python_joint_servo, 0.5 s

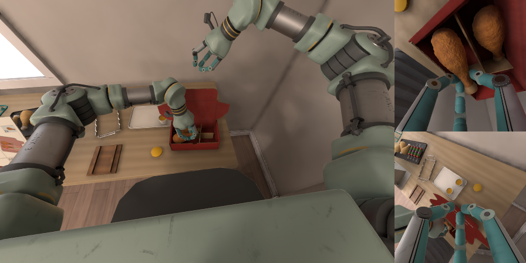R joints 94 36 -80 89 -105 80 -60, 611 -91 329, 28 50 -82, 8 -86 -50, 11, tips 0 -21 147, 9 5 147, -8 5 147. L joints 79 16 -96 93 -111 86 41, 435 -23 89, -21 -21 -95, 97 -16 -18, 11, tips 0 27 147, 6 -5 146, -5 -3 145. Torso joints 459. Base. Head -8 56. Camera 98 -10 632, 55 -7 -83, -13 -99 0
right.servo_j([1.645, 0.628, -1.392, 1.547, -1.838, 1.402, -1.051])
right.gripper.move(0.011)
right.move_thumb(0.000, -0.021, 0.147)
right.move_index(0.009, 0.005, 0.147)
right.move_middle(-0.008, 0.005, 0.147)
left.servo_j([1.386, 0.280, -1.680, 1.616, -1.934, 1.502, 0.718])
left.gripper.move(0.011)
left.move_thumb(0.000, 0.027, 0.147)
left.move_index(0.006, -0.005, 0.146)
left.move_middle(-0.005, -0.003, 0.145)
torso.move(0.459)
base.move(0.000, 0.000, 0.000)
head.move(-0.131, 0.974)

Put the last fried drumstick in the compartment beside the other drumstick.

right.gripper.move(0.010)
left.servo_j([1.330, 0.270, -1.703, 1.575, -1.964, 1.456, 0.709])
left.gripper.move(0.000)
left.move_thumb(0.000, 0.012, 0.141)
left.move_index(-0.009, 0.006, 0.135)
left.move_middle(0.009, 0.005, 0.135)
head.move(-0.129, 0.973)
